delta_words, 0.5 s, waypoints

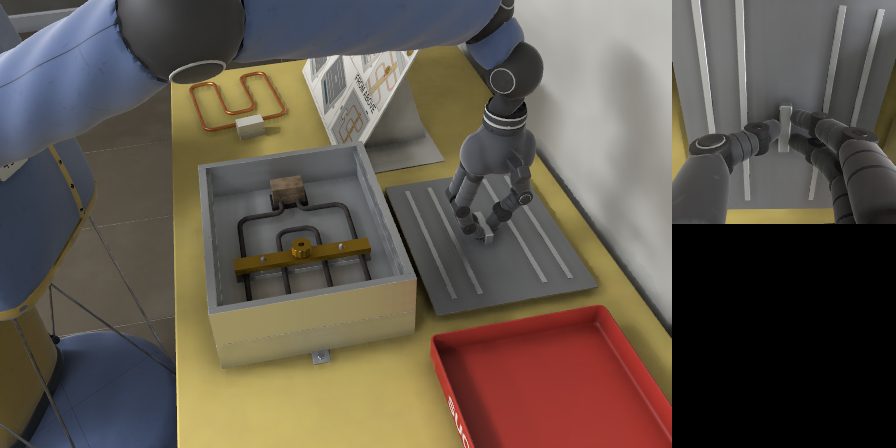R 203 720 833, -5 100 0, -98 -5 -18, 7, tips 0 -14 175, 15 16 178, -15 16 178. Camera 1580, -3 65 76, 100 5 0

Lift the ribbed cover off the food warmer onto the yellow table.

R left 1 down 10 close 7t500508496i500493497m500492497
